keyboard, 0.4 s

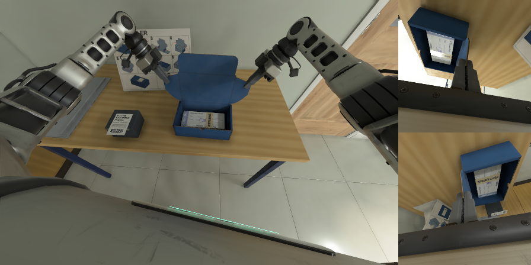R 197 341 465, -50 87 5, -13 -2 -99, 2. L -138 341 500, 50 87 -5, 6 2 100, 2. Base. Head 12 56. Camera 534, 0 83 56, 100 0 0

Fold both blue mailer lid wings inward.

R> a4 s16 i1 e16 x2 L> d2 s17 i1 q16 x2
